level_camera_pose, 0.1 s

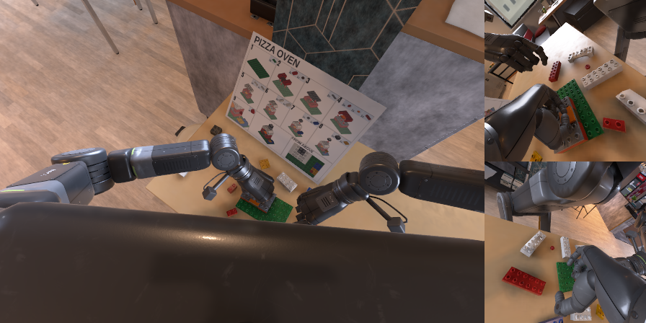R 182 598 90, 0 100 0, -90 0 -43, 37, tips 15 11 113, 15 83 114, 6 43 75, -10 40 66, -21 39 59. L 44 658 156, 3 100 -3, -86 4 51, 0, tips 18 -39 104, 19 -53 106, 7 -44 67, -10 -40 59, -21 -40 54. Base. Head 5 66. Camera 692, 0 92 40, 100 0 0
R545649273500600500410500457037t500500500i500500500m500500500r500500500l500500500 L511665289503600497414504551000t500500500i500500500m500500500r500500500l500500500 B500500500 E500500

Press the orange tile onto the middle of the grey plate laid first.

Rl501500500 L511662289503600497414504551000t499502502i499496502m500500503r500500504l500501504
